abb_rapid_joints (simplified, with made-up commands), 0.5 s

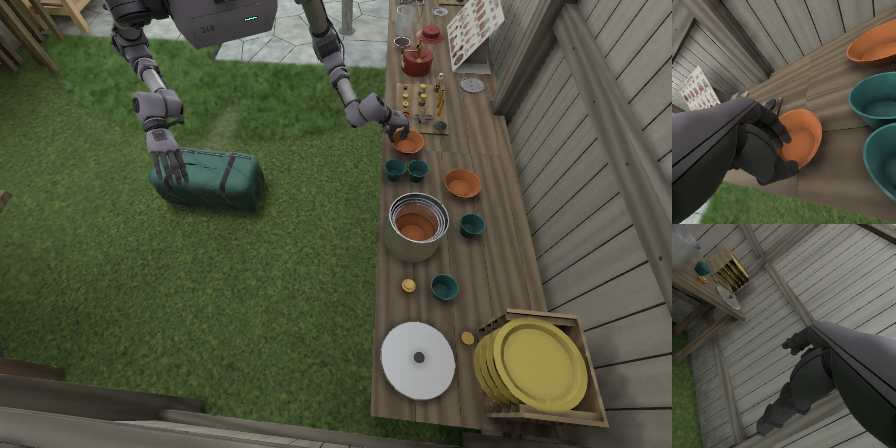R joints -55 14 138 -24 -18 16, 285 -303 1094, 52 -19 -83, 84 26 47, 96, tips 15 -12 123, 26 106 124, 5 106 125, -16 106 122, -40 102 103. L joints -21 19 97 -24 -82 102, 273 498 903, 0 8 -100, 1 -100 -8, 26, tips 15 -26 124, 22 -67 125, 5 -67 125, -11 -40 66, -27 -38 59. Torso joints 642. Base. Camera 1066 -109 1867, -47 19 -86, 41 91 -2
T_ROB_R: MoveAbsJ [-54.9,14.3,138.3,-24.2,-18.1,16.2], v10, fine, tool0;
T_ROB_R: g_MoveTo 96.0;
T_ROB_R: Set_thumb [15.0,-12.2,123.0];
T_ROB_R: Set_index [25.9,105.5,124.4];
T_ROB_R: Set_middle [5.0,106.4,125.3];
T_ROB_R: Set_ring [-16.1,106.3,121.7];
T_ROB_R: Set_little [-39.7,102.1,103.2];
T_ROB_L: MoveAbsJ [-20.8,19.0,97.3,-24.0,-81.5,101.6], v10, fine, tool0;
T_ROB_L: g_MoveTo 25.9;
T_ROB_L: Set_thumb [15.3,-26.2,124.5];
T_ROB_L: Set_index [22.3,-67.3,124.9];
T_ROB_L: Set_middle [5.0,-67.0,125.0];
T_ROB_L: Set_ring [-11.3,-40.3,66.2];
T_ROB_L: Set_little [-27.0,-37.6,59.2];
Set_torso [642.3];
Set_base [0.0,0.0,0.0];

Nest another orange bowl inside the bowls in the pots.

T_ROB_R: MoveAbsJ [-54.9,14.3,138.3,-24.1,-18.1,16.2], v10, fine, tool0;
T_ROB_R: Set_thumb [15.0,-12.0,123.1];
T_ROB_R: Set_index [25.9,105.4,124.4];
T_ROB_R: Set_middle [5.0,106.3,125.3];
T_ROB_R: Set_ring [-16.1,106.2,121.8];
T_ROB_R: Set_little [-39.7,102.0,103.2];
T_ROB_L: MoveAbsJ [-18.3,16.2,87.8,-27.5,-75.1,103.8], v100, fine, tool0;
T_ROB_L: g_MoveTo 26.0;
T_ROB_L: Set_thumb [15.4,-26.1,124.5];
T_ROB_L: Set_index [22.7,-67.3,124.9];
T_ROB_L: Set_middle [5.0,-66.6,124.9];
T_ROB_L: Set_ring [-11.5,-40.3,65.6];
T_ROB_L: Set_little [-27.4,-37.7,58.6];
